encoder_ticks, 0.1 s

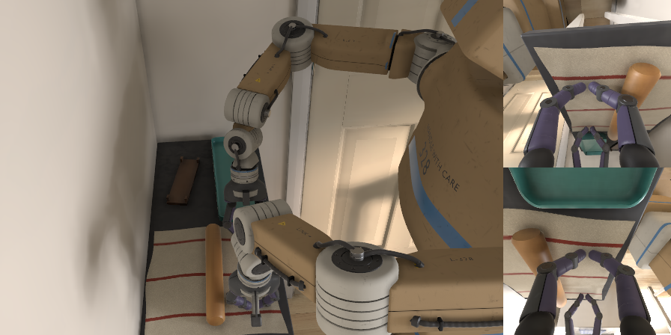R joints 93 26 -110 89 -57 9 -26, 424 -156 19, 0 26 -97, -100 -1 0, 3, tips 0 -10 145, 0 10 145. L joints 91 4 -108 75 -58 9 -16, 422 25 19, 0 -26 -97, 100 1 0, 3, tips 0 10 145, 0 -9 145. Torso joints 490. Base. Camera 466 608 828, -6 -78 -62, -100 7 0
3107,2342,795,3059,1397,2145,1750,3,0,-10,145,0,10,145,3085,2089,819,2900,1389,2146,1867,3,0,10,145,0,-9,145,490,0,0,2048

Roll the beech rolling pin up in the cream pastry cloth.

3112,2349,800,3078,1392,2142,1759,41,0,-30,146,0,29,147,3090,2096,825,2919,1383,2142,1878,40,0,29,146,0,-29,147,490,0,0,2048
